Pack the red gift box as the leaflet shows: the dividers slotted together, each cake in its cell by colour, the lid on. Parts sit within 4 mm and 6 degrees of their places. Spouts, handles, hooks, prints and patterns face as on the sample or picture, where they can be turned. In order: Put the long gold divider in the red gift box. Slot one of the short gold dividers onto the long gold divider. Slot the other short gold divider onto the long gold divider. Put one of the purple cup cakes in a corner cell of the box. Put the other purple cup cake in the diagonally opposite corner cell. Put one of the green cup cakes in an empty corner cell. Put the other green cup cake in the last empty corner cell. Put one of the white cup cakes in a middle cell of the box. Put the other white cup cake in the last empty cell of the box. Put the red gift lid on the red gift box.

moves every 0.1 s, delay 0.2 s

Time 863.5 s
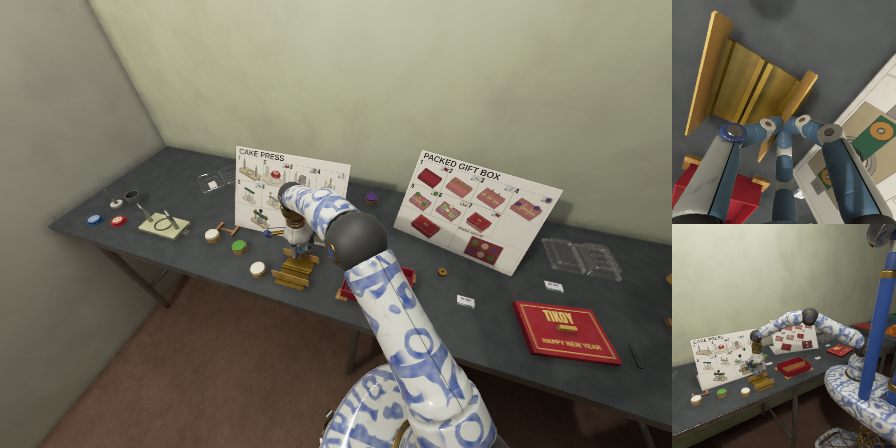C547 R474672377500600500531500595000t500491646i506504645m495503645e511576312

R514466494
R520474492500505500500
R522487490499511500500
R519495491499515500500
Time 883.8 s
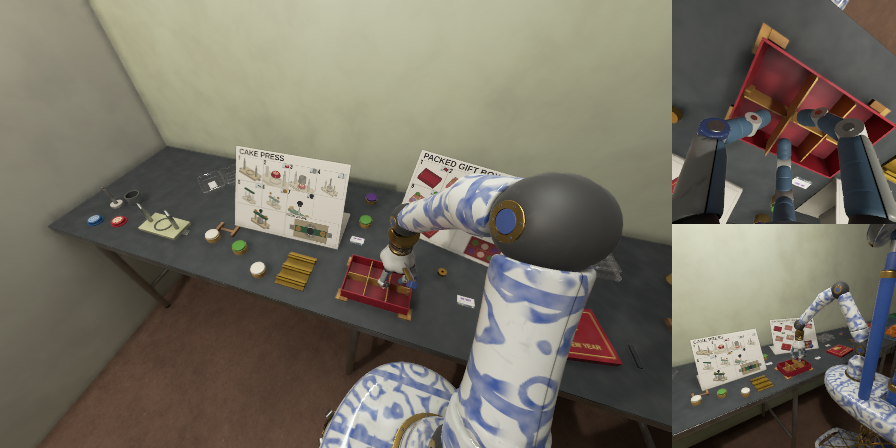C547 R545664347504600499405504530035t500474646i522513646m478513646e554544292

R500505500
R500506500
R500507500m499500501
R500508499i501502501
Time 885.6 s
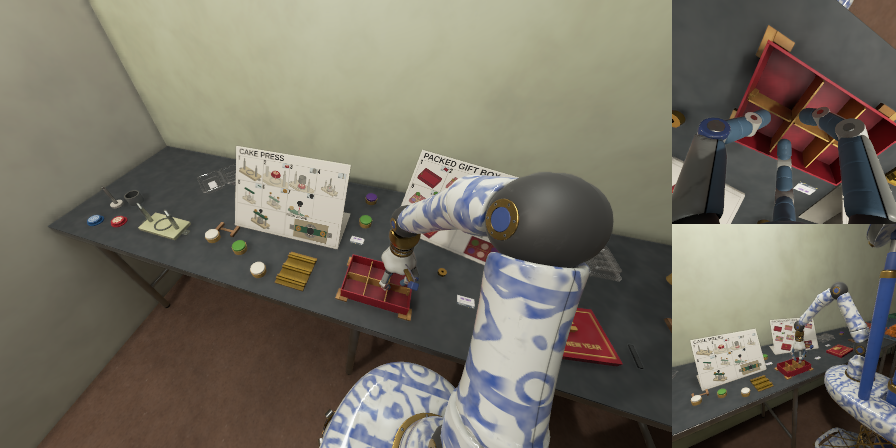C547 R546666347505600498405505531039t500474646i524514648m476515648e554545293

R500499500
hold
hold
R500496500e499495500
R500488500e499488500
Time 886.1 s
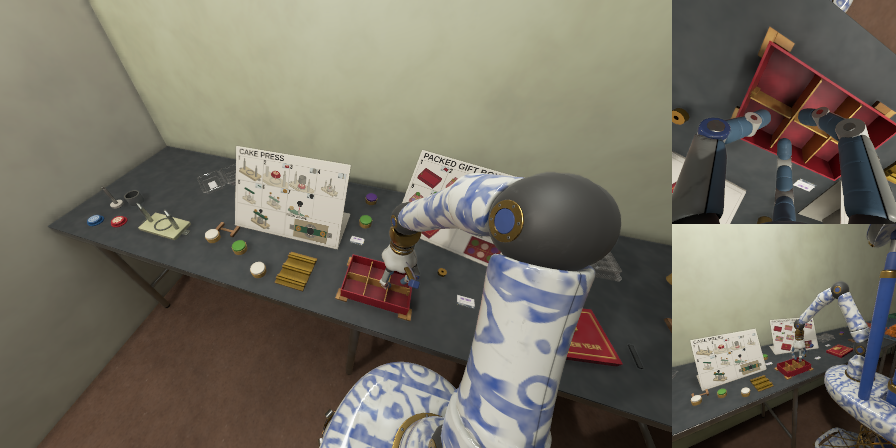C547 R546664347505600498405505531037t500474646i523514647m477514647e554544292

R500480500e499481499
R500475500e500478497
R500476500e500478498
R500477499e500478499
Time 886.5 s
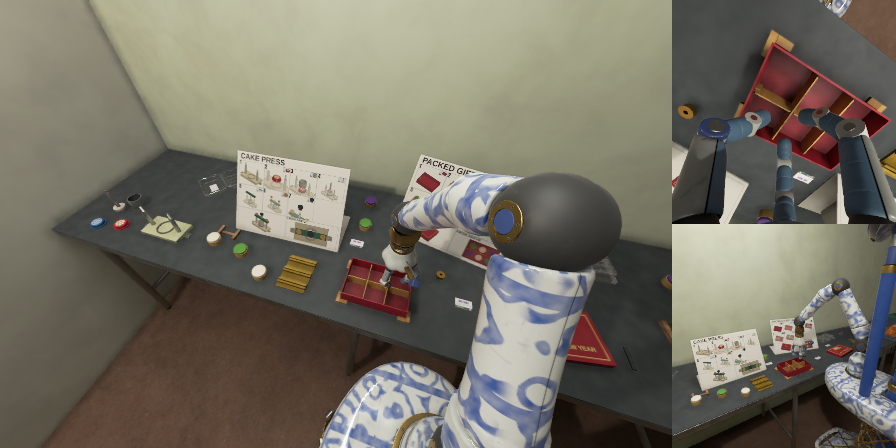C547 R546663347505600498405505531037t500474646i523514647m478514647e553545292

R500479500e500479500
R500480500e500480500
R500483500e500481502
R500490500e500485504
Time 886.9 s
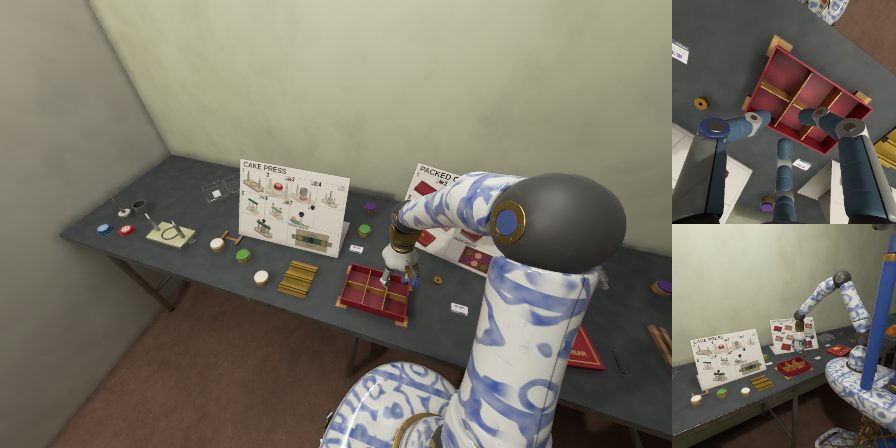C547 R546662347505600498405505531037t500474646i523514647m478514647e553544291

hold
hold
hold
hold
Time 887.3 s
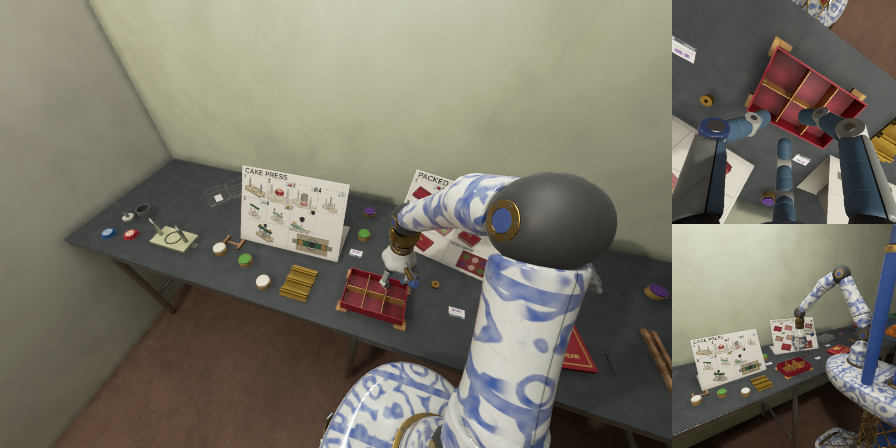C547 R546665347505600497405505531037t500474646i523514647m478514647e553544292

hold
B501498500
B503491500
B507482500
B511473500
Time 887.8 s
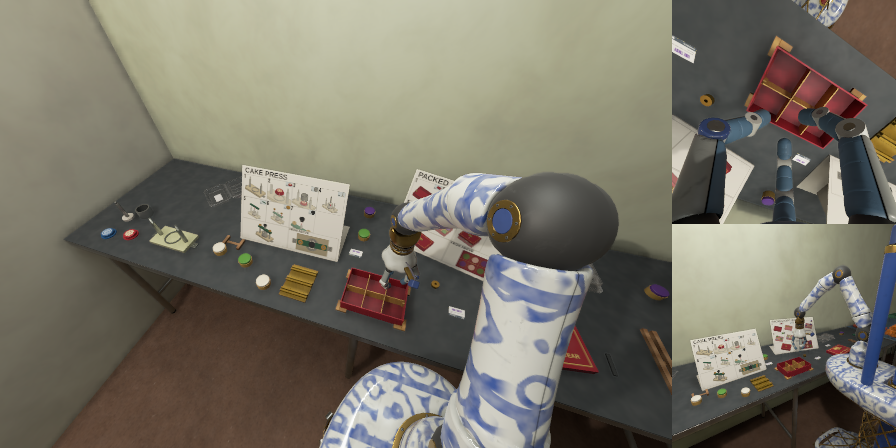C547 R546664347505600498405505531037t500474646i523514647m478514647e553544292

B515464500
B518456500
B520450501
B522445501
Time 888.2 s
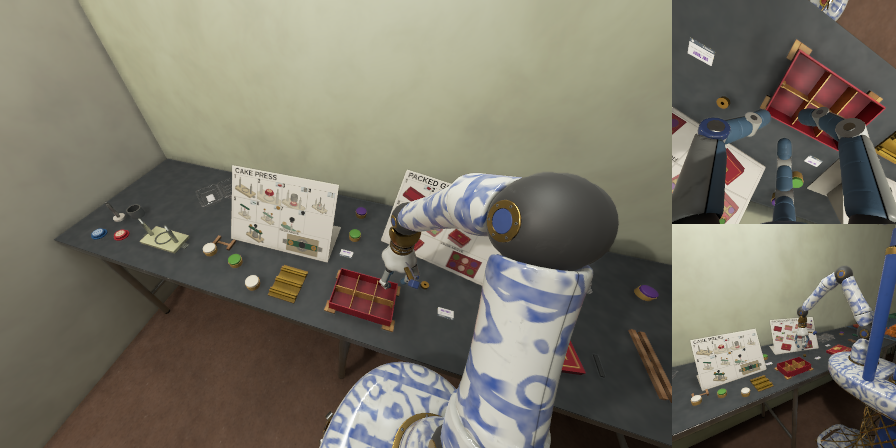C547 R546664347505600498405505531037t500474646i523514647m478514647e554544292

B524440500
B525437500
B526436500
B526437500
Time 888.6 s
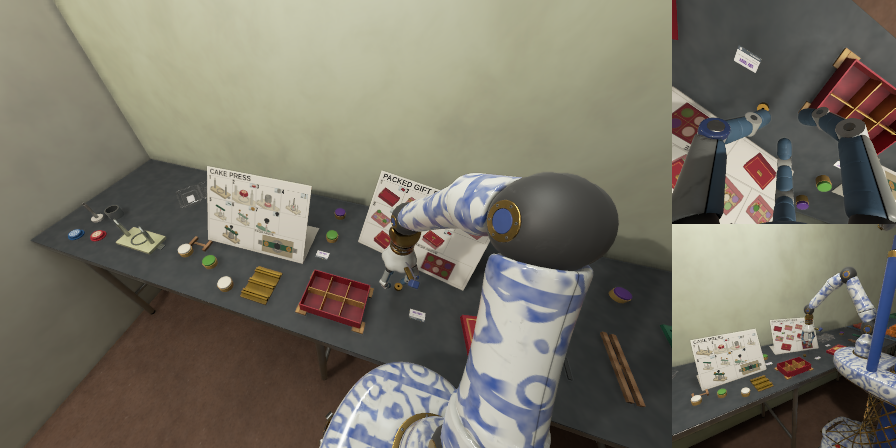C547 R546664347505600498405505531037t500474646i523514647m478514647e557544292

B525439501
B523442501
B521446500
B519452500
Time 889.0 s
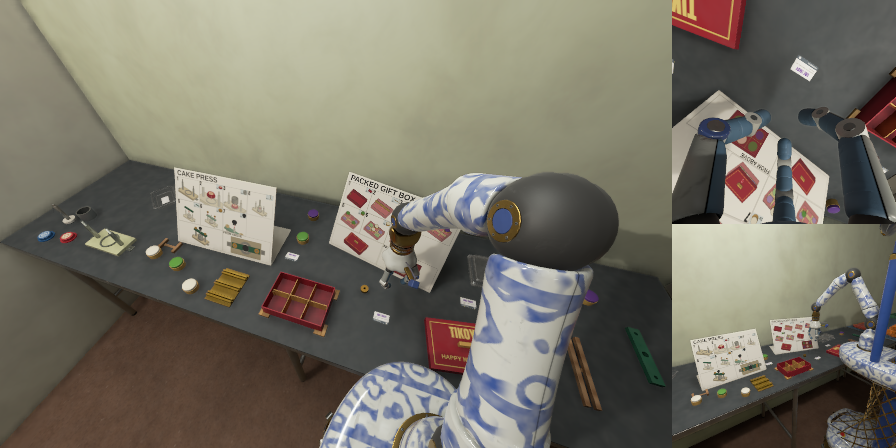C547 R546664347505600498405505531037t500474646i523514647m478514647e553544292

B517460500
B514468500
B510475500
B506485500
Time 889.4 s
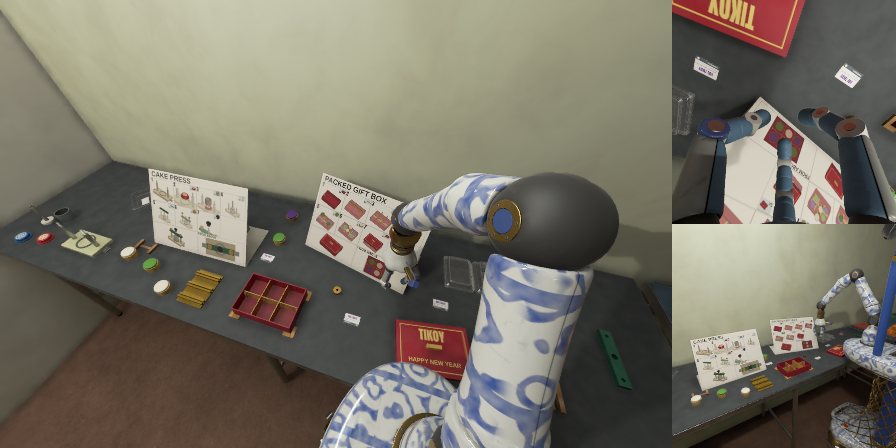C547 R546664347504600498405505531037t500474646i523514647m478514647e553544292

B502494500
R499500500500500500500
hold
hold
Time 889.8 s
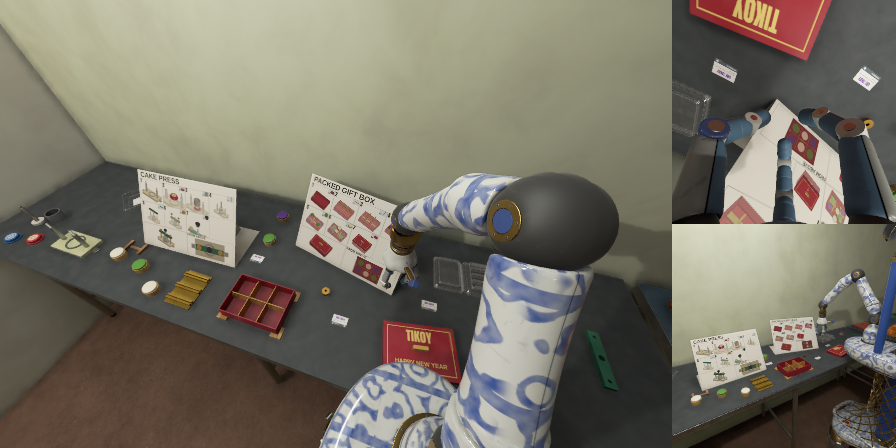C547 R546664347505600498405505531037t500474646i523514647m478514647e553544292

hold
hold
R508499499501502500500t500496500i502501499m497501499
R519499499501503500500t500491500i507504499m492504499
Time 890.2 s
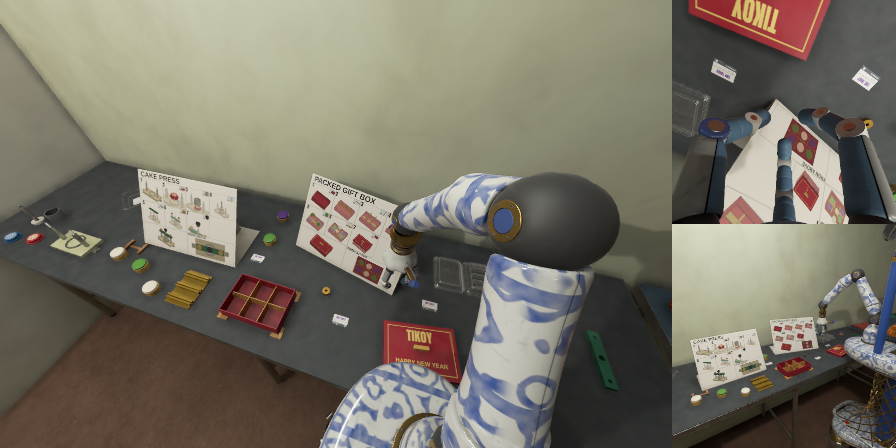C547 R546664347504600498405505531037t500474646i523514647m478514647e553544292

R533499499502506501500t500486500i512507500m488507500
R544500499504508501500m489506500
R551500498504509501500t500493500
R554500498504510500500
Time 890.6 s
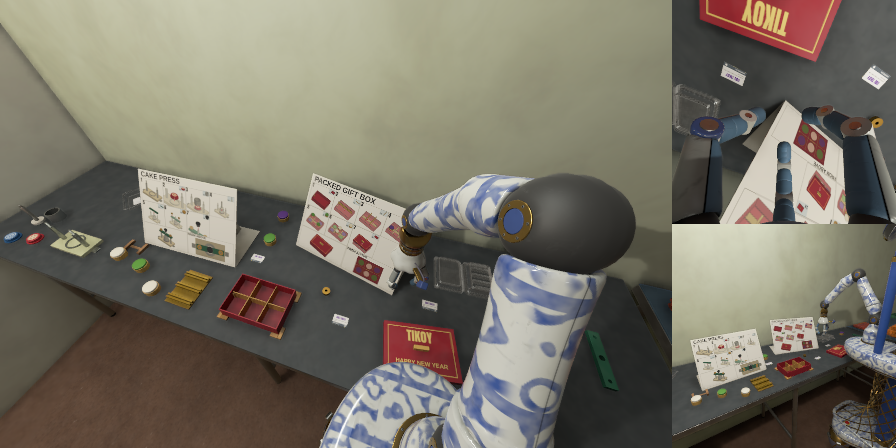C547 R554664347504600499407504536051t500466646i529517646m471517646e556543290

R555502500505510500500
R555503500505510500500
R555503500505511500500
R554504500505511500500
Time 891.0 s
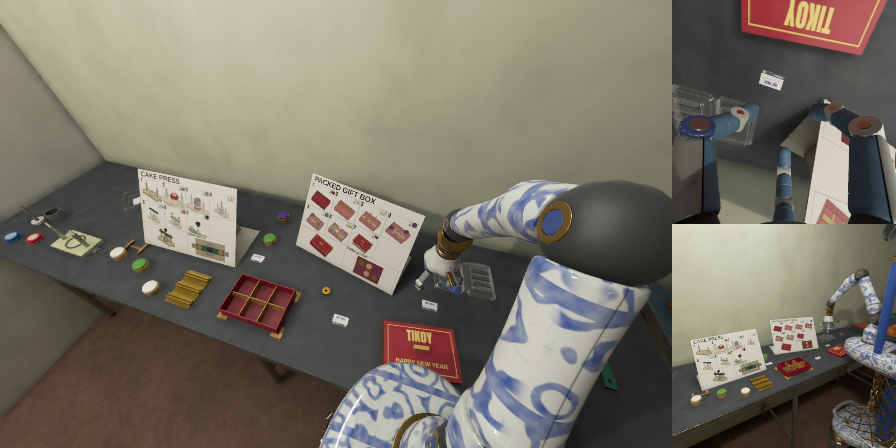C547 R576665347503600505413500549066t500459646i535520647m464521646e565543288

R554504501504510499500
R555505501504510499500
R554504501505510499500
R554503501505510499500
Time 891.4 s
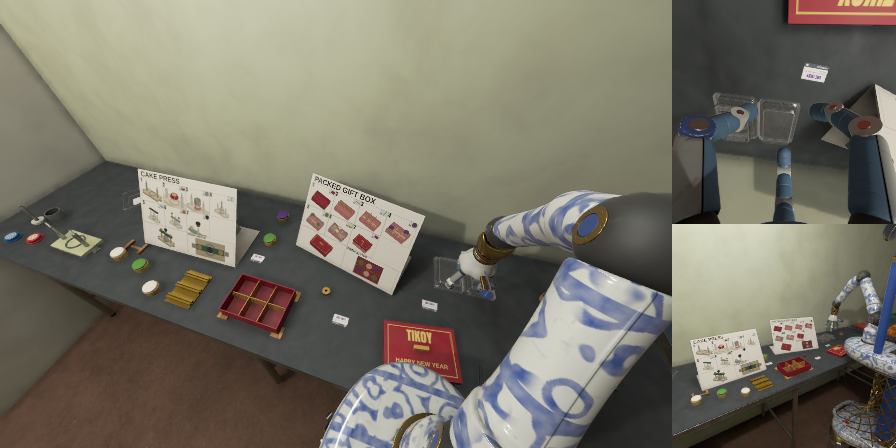C547 R600666347504599511421496562066t500459646i535520647m464521646e576546287

R554503501505511498500
R554503501505511498500
R554502501505510498500
R554501501505510498500
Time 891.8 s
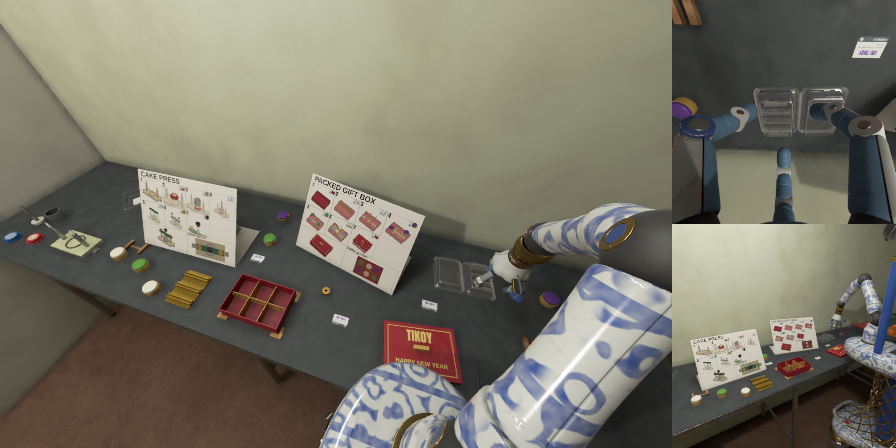C547 R623668348507598517432492573066t500459646i535520647m464521646e586551287

R553500501504510498500
R553500501504510498500
R554502500505511497500
R554504500506512497500
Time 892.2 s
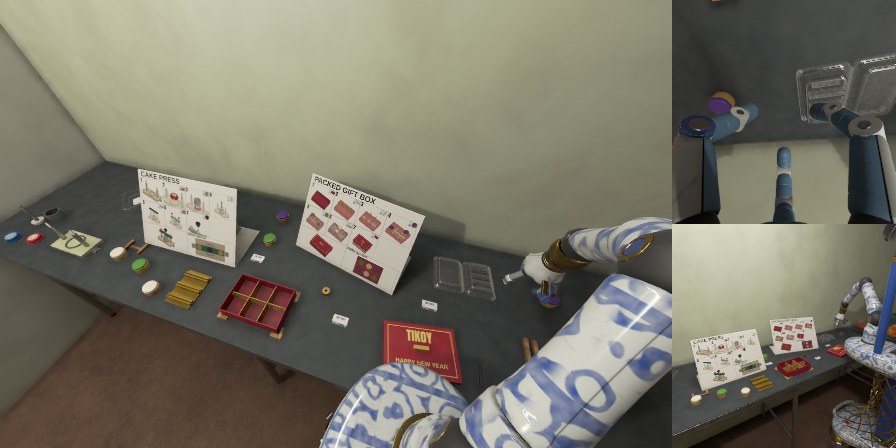C547 R647669348512597522443488582066t500459646i535520647m464521646e597559286

R552509501506513497500
R549515502505513496500
R541525501503508497500
R531532501
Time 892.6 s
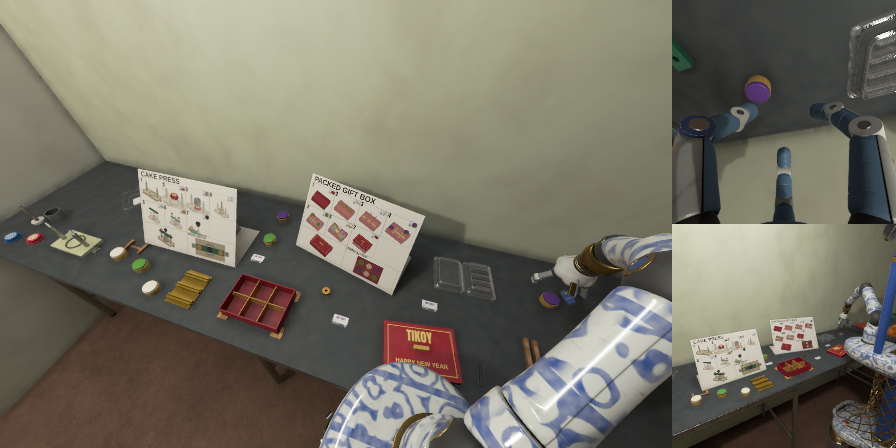C547 R670671349519595526458484589066t500459646i535520647m464521646e606569287

R518530501
R506522501
R500511501
hold
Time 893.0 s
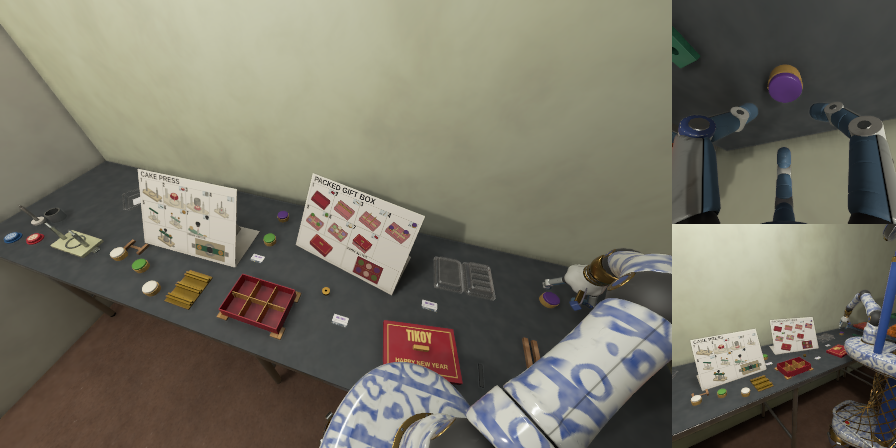C547 R684683349522594527464482592066t500459646i535520647m464521646e614584289

hold
R500500500
R500501500
R500504501
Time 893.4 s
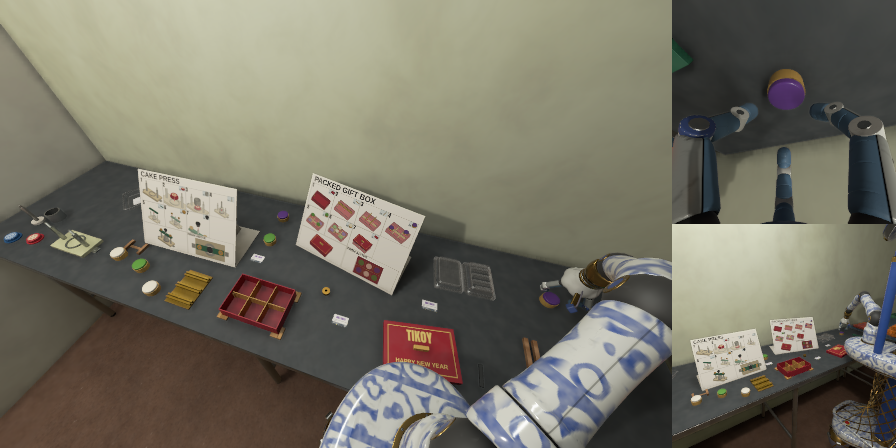C547 R684686349523593527464482592066t500459646i535520647m464521646e615586289

R500508502
R500511502
R500512502
R500511502
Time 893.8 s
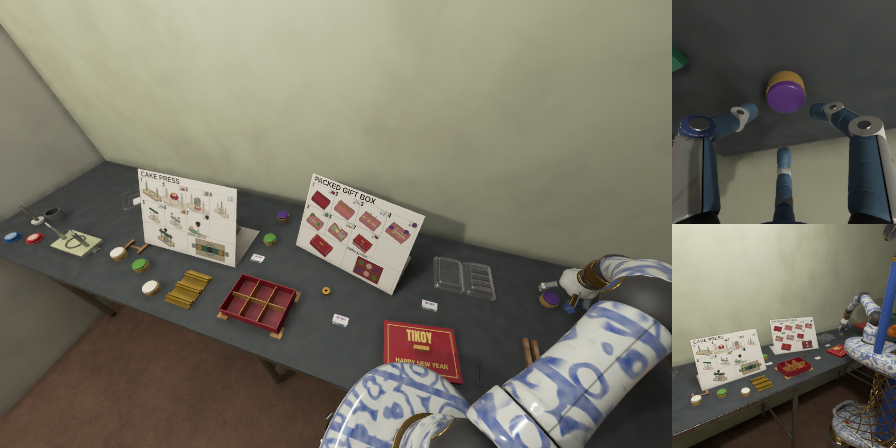C547 R684688350523593527464482592066t500459646i535520647m464521646e615587290

R500510502
hold
R500501501
Rt500503500i498498500m502499500
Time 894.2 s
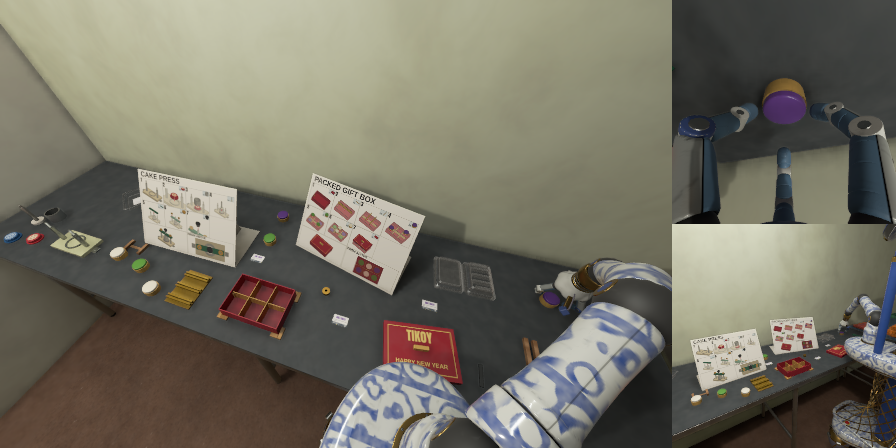C547 R685693350523593527464482592066t500459646i535520647m464521646e616591291

Rt500508500i493496500m507496500
Rt500512500i490494500m510494500
Rt500512500i489494500m510494500
Rt500499500i500500499m510494500
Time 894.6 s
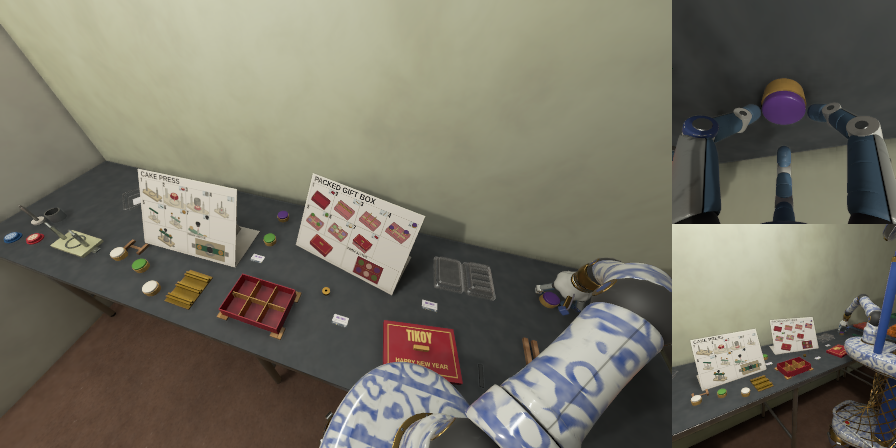C547 R685693351523593527464482592057t500464647i531518647m468519647e616591291

Rt500502499i496496498m501499499
Rt500504498i494493497m501499498
Rt500506498i494494498
Rt500507498i494494498m502499499
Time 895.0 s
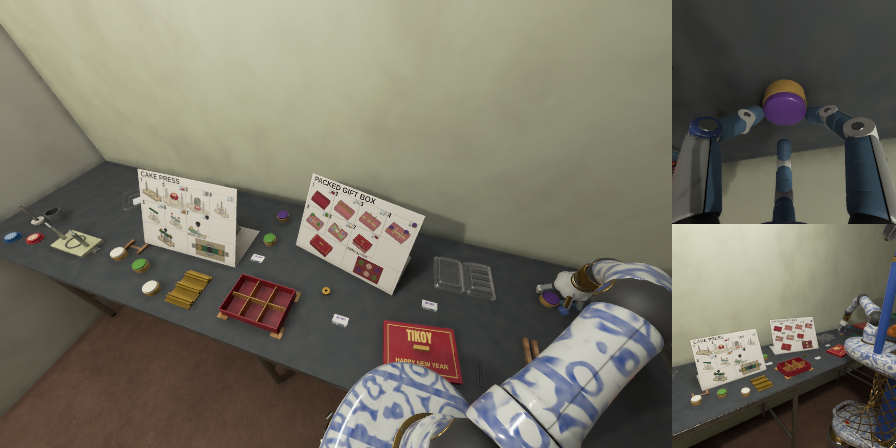C547 R685693351523593527464482592048t500466647i529518647m476513646e616591291

hold
Ri494493498
R500499500t500506499
R500493500
R500485500
R499473499
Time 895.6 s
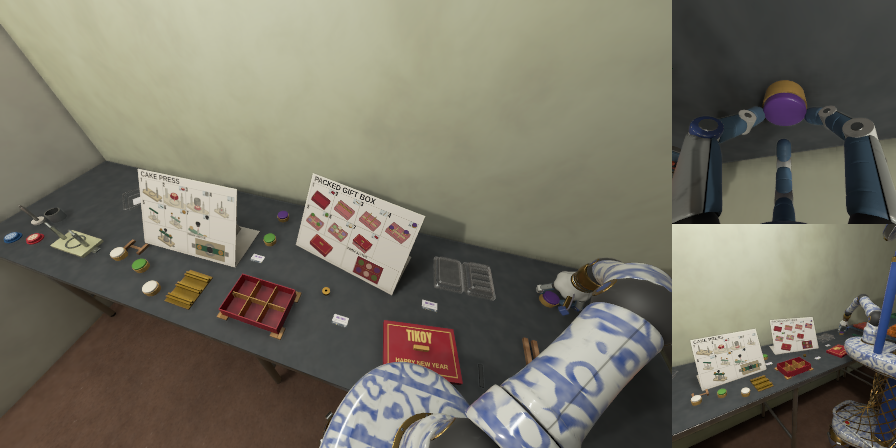C547 R685693351523593527464482592045t500468647i528518647m478513645e616591291

R498463498
R494457496
R489456493500501500500
R483461490500505500500i495492498
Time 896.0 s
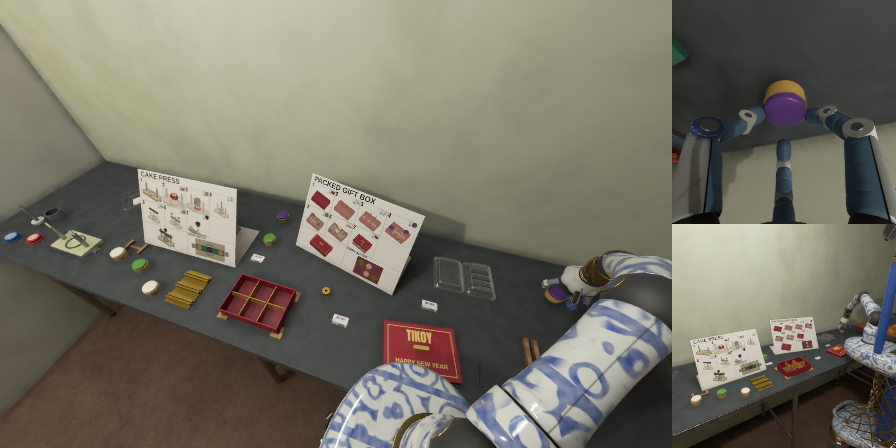C547 R684682350523593527464482592045t500467647i528518647m478513645e614584289

R478470487500510501500
R475480485500512501500
R475487484500513501500
R478493487499511501500
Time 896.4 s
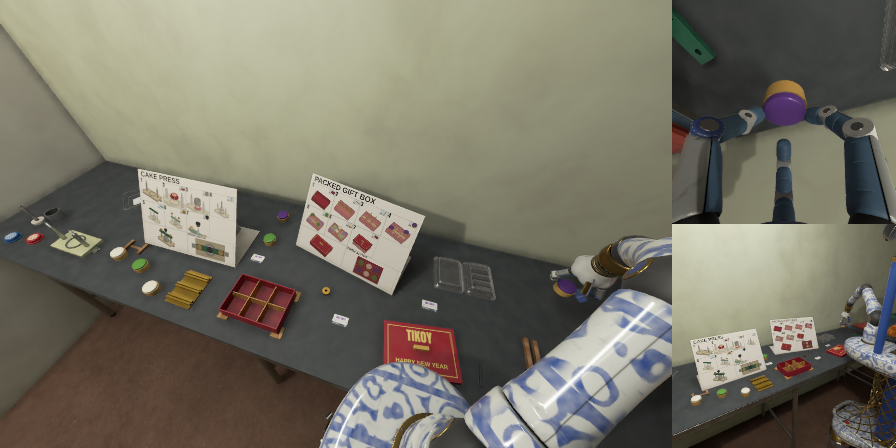C547 R678666346525593526471482594045t500467647i528518647m478513645e606568286

R484498491499507500500
R493500496
R498500498
hold
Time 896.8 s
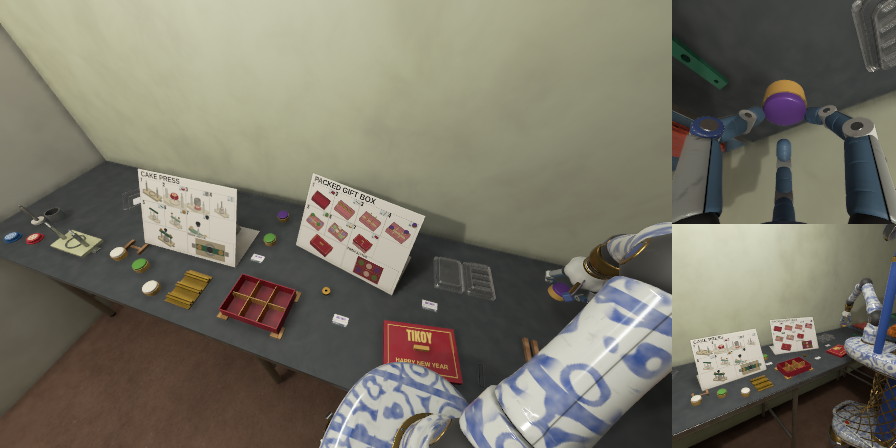C547 R669663341529593522485482597045t500467647i528518647m478513645e597558286

hold
hold
B499502500
B499505500
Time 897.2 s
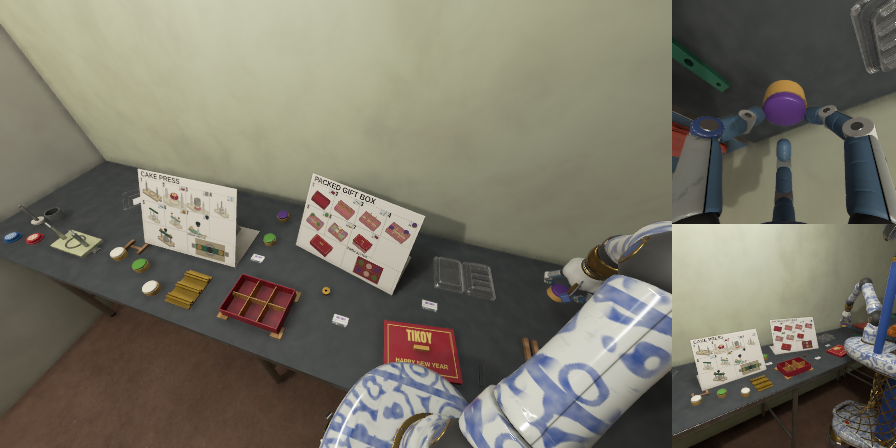C547 R668663340529593521486482597045t500467647i528518647m478513645e596558286

B498508500
B497512500
R500499500 B495516500
B494519500
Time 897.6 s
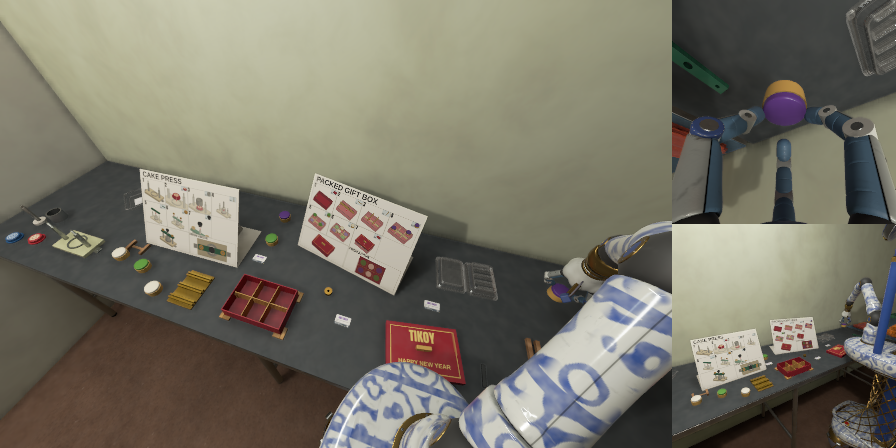C547 R668663340529593521486482597045t500467647i528518647m478513645e597558286

B494522500
B493525500
B492528500
B491531501
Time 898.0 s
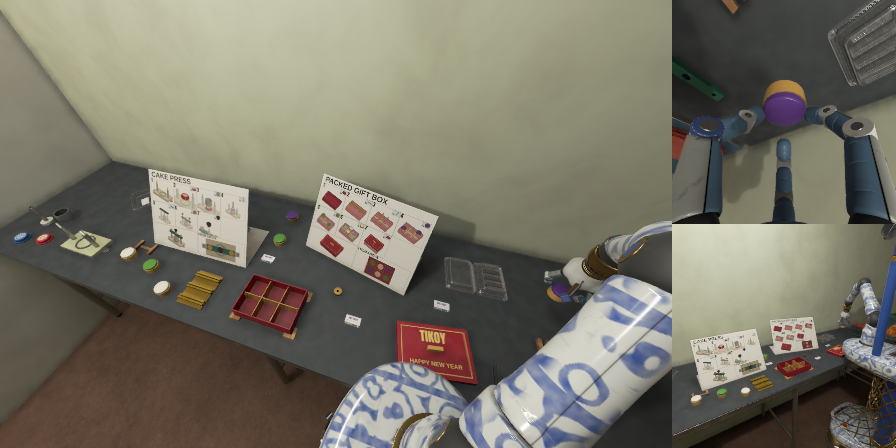C547 R668663340529593521486482597045t500467647i528518647m478513645e598558286

B490534501
B489537500
B489539500
B489542500
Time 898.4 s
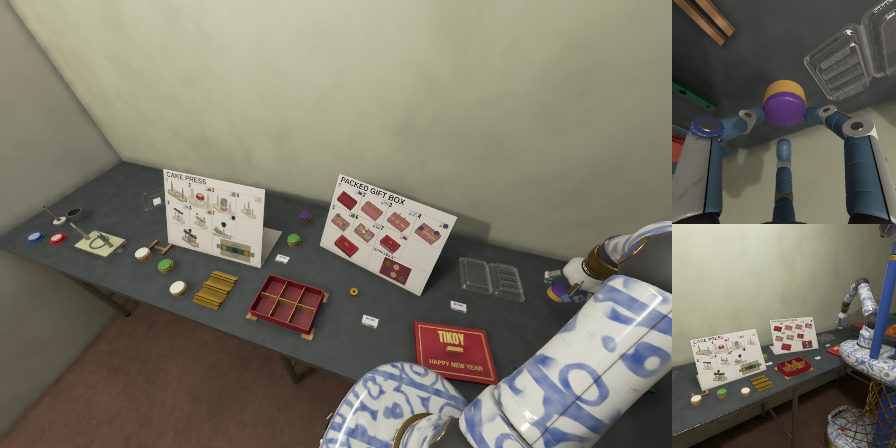C547 R668663340529593521486482597045t500467647i528518647m478513645e598558286

B488544501
B487546500
B486547500
B486549500
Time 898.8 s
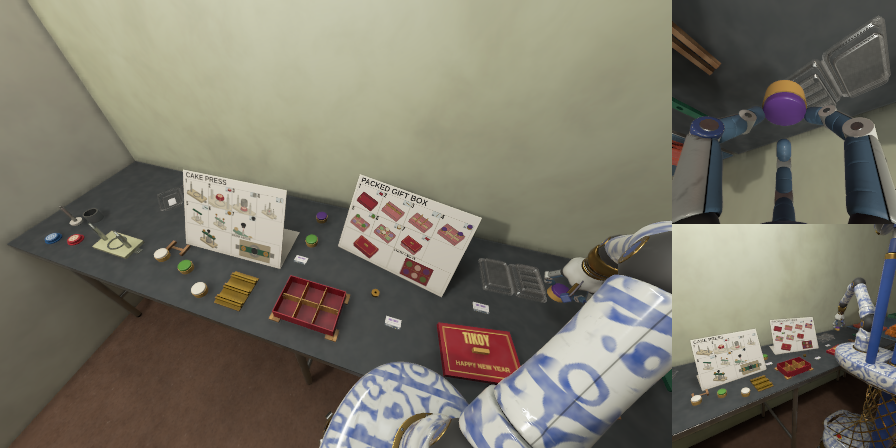C547 R668663340529593521486482597045t500467647i528518647m478513645e599558286

B485551501
B485552501
B485553500
B485554500
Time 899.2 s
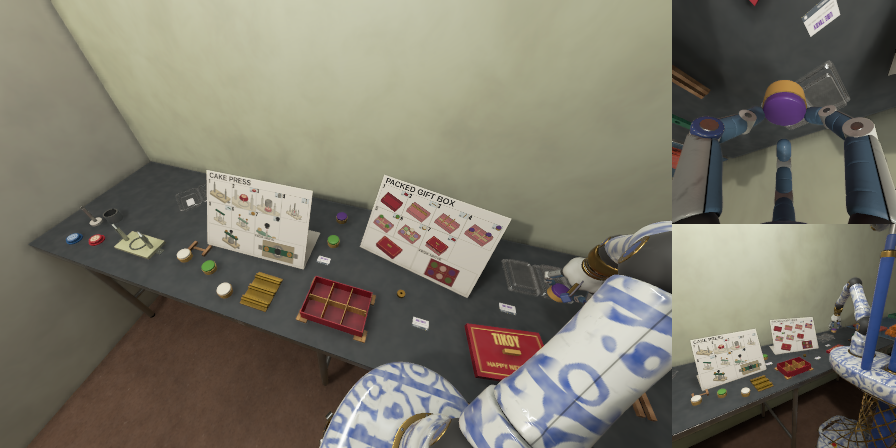C547 R668663340529593521486482597045t500467647i528518647m478513645e596558286

B485554500
B484554501
B484555501
B485555500
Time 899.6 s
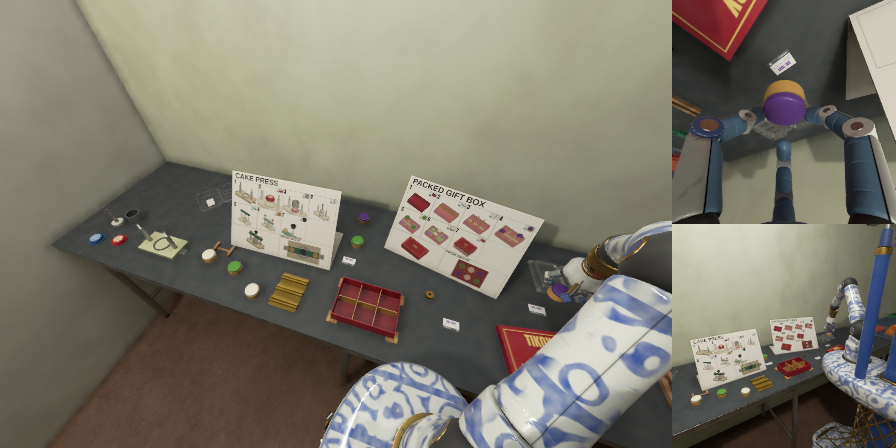C547 R668663340529593521486482597045t500467647i528518647m478513645e597558286

B485554500
B485553501
B485552501
B485552500
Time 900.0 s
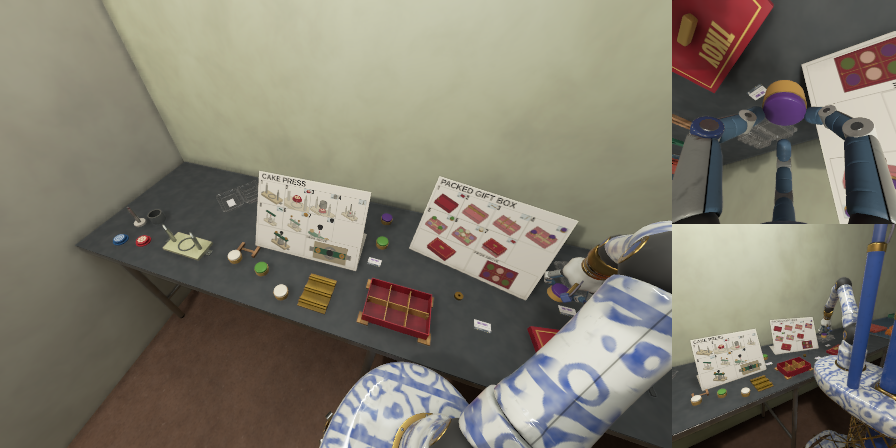C547 R668663340529593521486482597045t500467647i528518647m478513645e599558286

B486550500
B486549500
B486547500
B487545501
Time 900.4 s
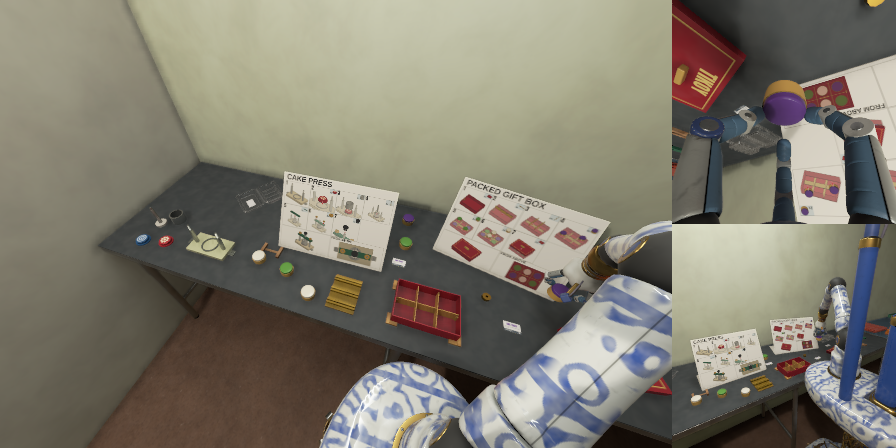C547 R668663340529593521486482597045t500467647i528518647m478513645e596558286

B488543501
B489541500
B489538500
B490536500
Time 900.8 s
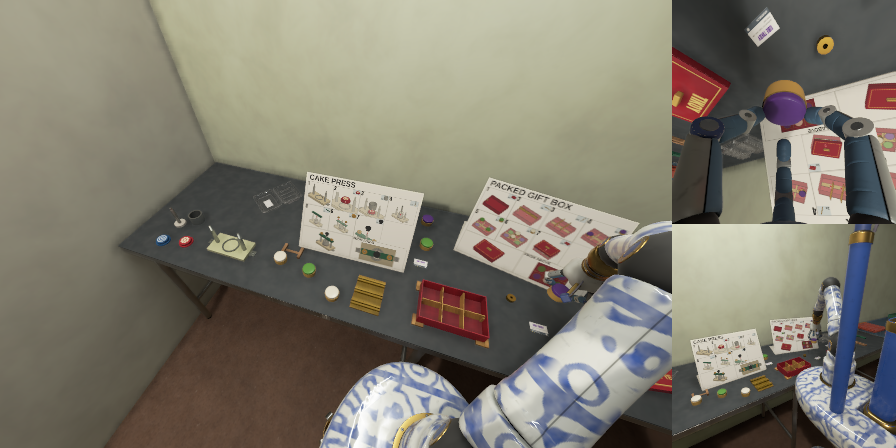C547 R668663340529593521486482597045t500467647i528518647m478513645e599558286

B490533500
B491530500
B492527501
B494524501
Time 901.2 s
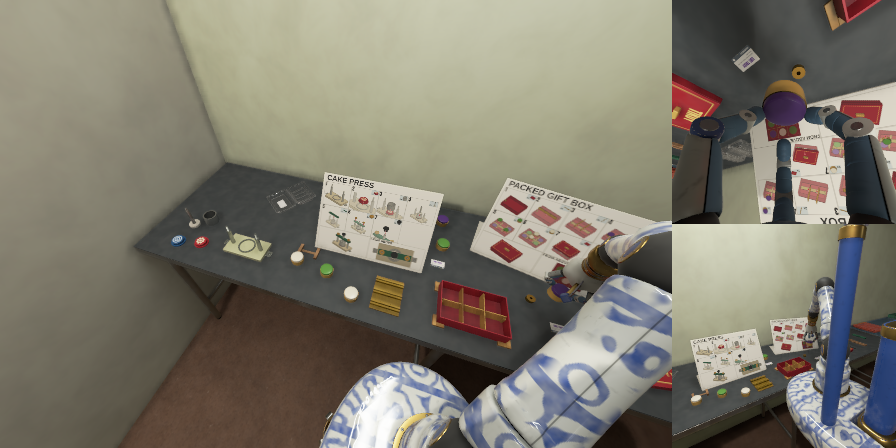C547 R668663340529593521486482597045t500467647i528518647m478513645e598558286

B494521500
B495517500
B496514500
B497511500
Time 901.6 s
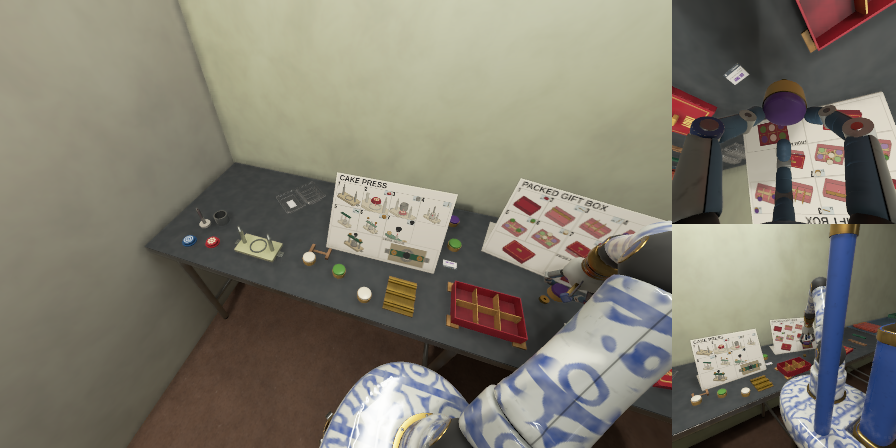C547 R668663340529593521486482597045t500467647i528518647m478513645e597558286

B498507500
B499503500
hold
hold
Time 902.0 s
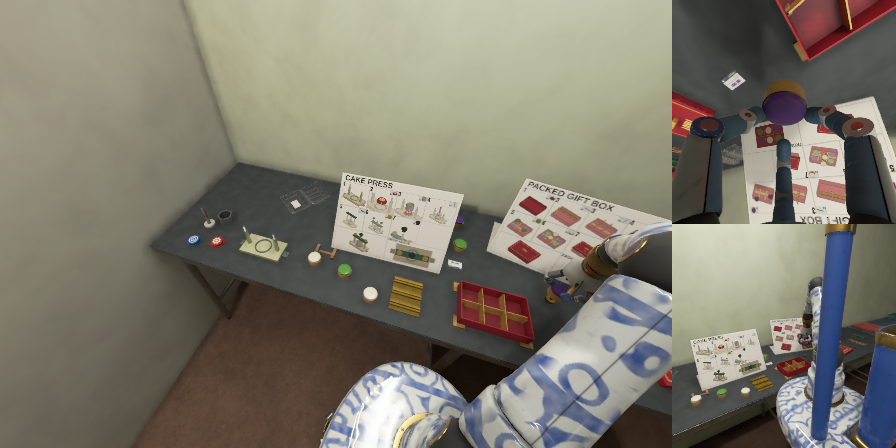C547 R668663340529593521486482597045t500467647i528518647m478513645e597558286

hold
R494503500500502500500
R487509500500504500500
R477516501500506500500
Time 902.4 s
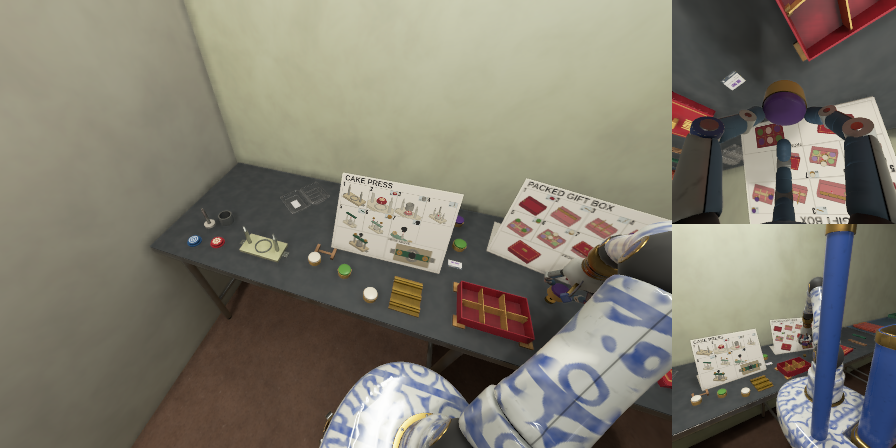C547 R668663340529593521487482597045t500467647i528518647m478513645e596558286

R469522500500509500500
R467526500500509500500
R469526500500508501500
R478522500
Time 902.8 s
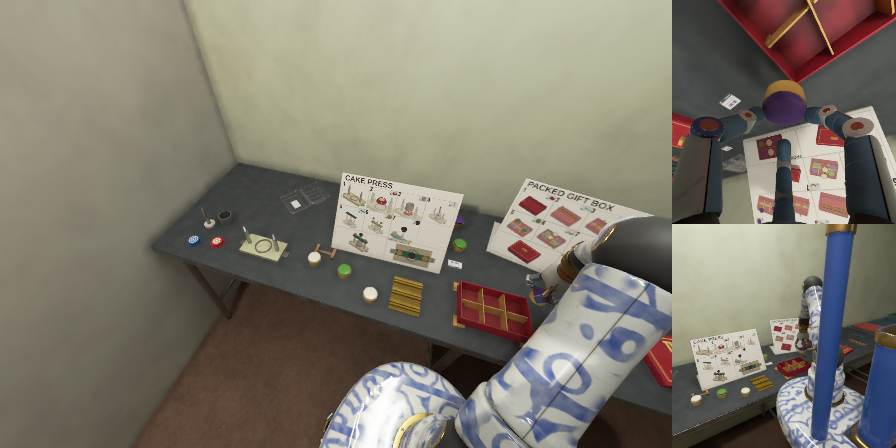C547 R657671340532593518497482598045t500467647i528518647m478513645e591557291

R488516500
R495508500
hold
hold
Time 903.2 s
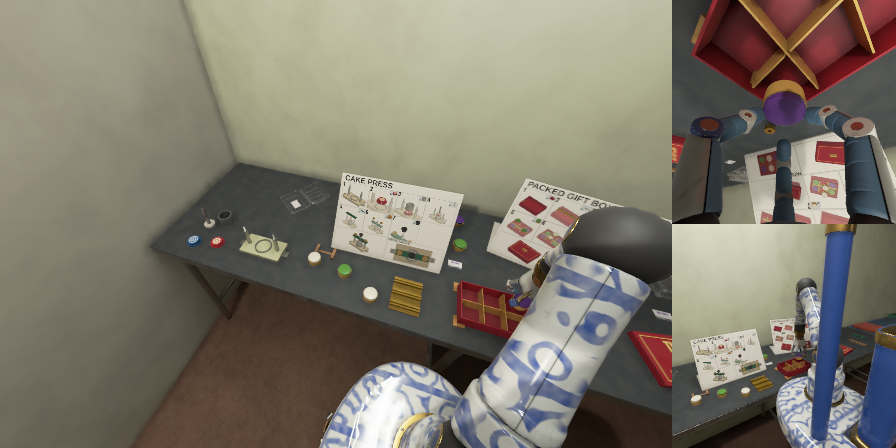C547 R649679340532593517502482598045t500467647i528518647m478513645e587559297

R500500500
R500501500
R501505501
R502509503
R502513503
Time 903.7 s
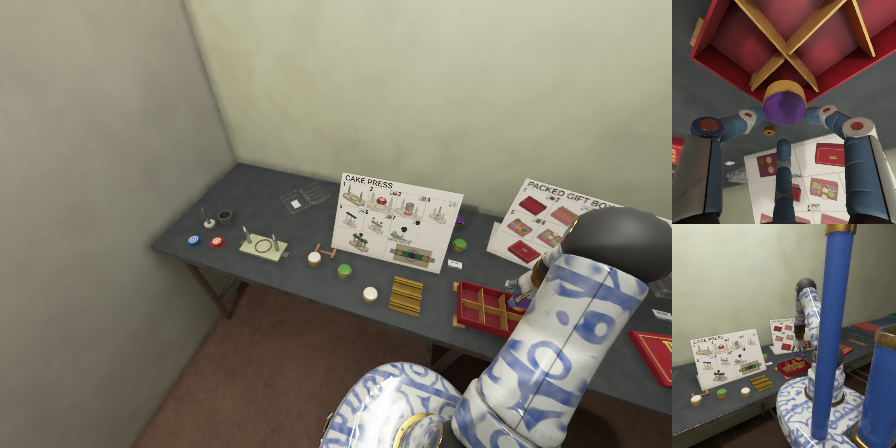C547 R649680340532593517502482598045t500467647i528518647m478513645e587560297

R501514501
R501512500
R500511500
R500510500
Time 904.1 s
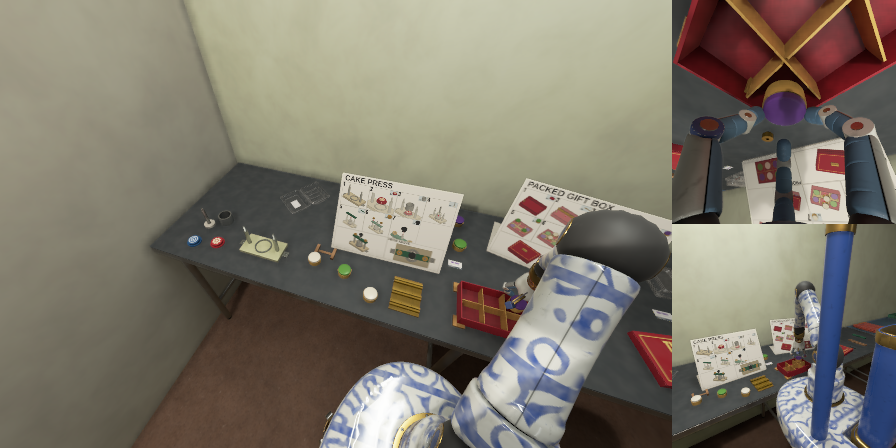C547 R650685341532593516502482598045t500467647i528518647m478513645e589563299

R500508500t500505498i497494499
R500504500t500502500i499498500
R500502500t500499500i501500500
Rt500499500i501501500m499501500
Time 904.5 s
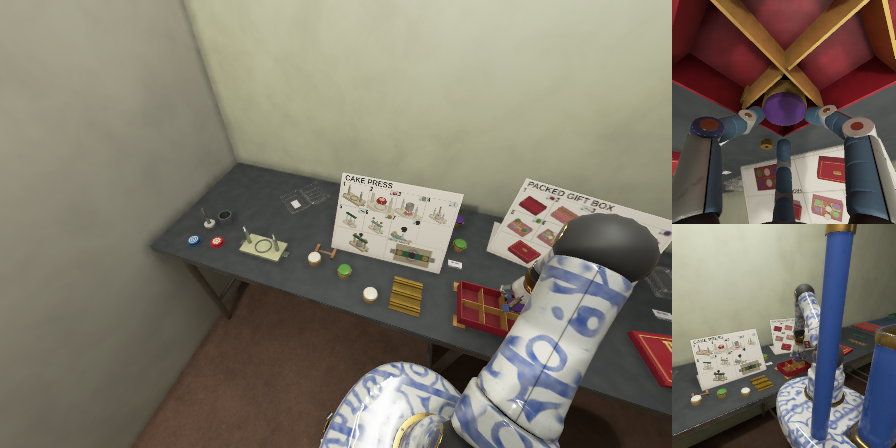C547 R650690341532593516502482598045t500467647i529518647m478513645e590566301

R500501500t500498500i502501500m498501500
Rt500498500i503501500m497502500
R500499499
R500497499i504501500
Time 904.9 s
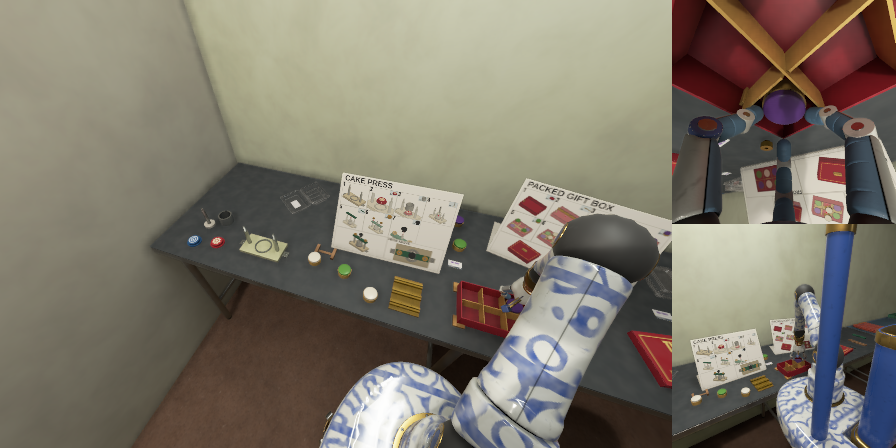C547 R650690341531593517502482598047t500465647i528519647m477513645e591567301

R500495500
R500492500i500499500m497502501
R500489500t500501499m496502501
R500488500m496503501
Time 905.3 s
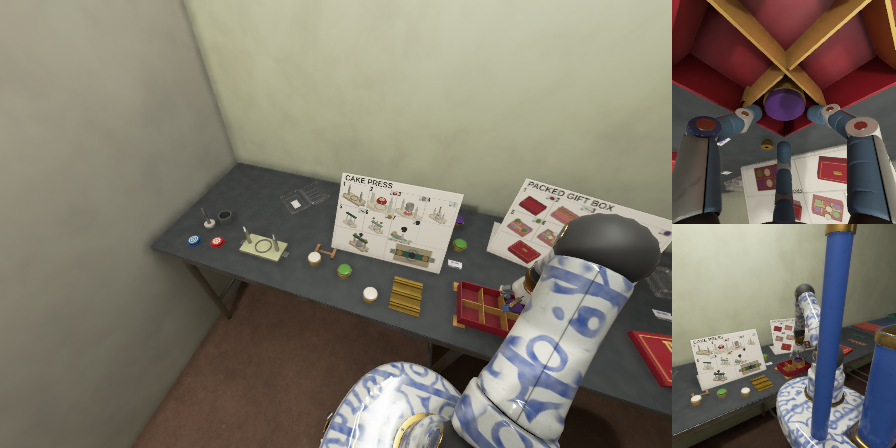C547 R650689341531593517502482598053t500464647i532520647m475514645e590566301

R500487500i499499500m497502501
R500489500m498501501
R500492500
hold
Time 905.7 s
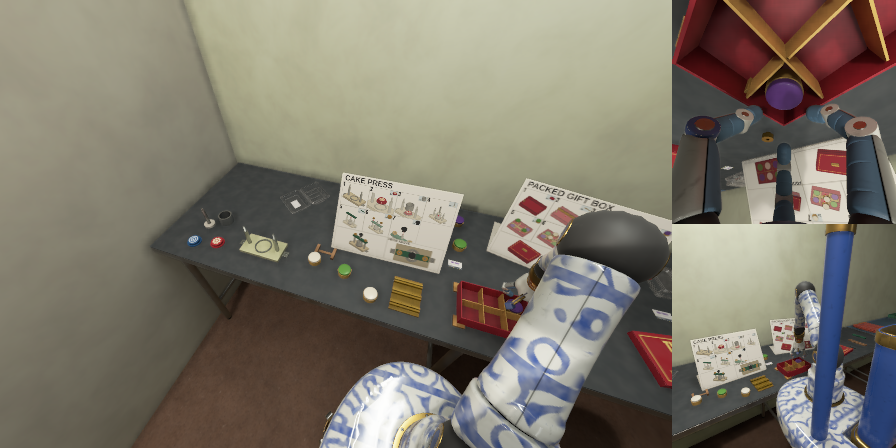C547 R650684341532593517502482598054t500465646i531519647m471517646e589563299

R500498500m499500500
hold
hold
R500492500
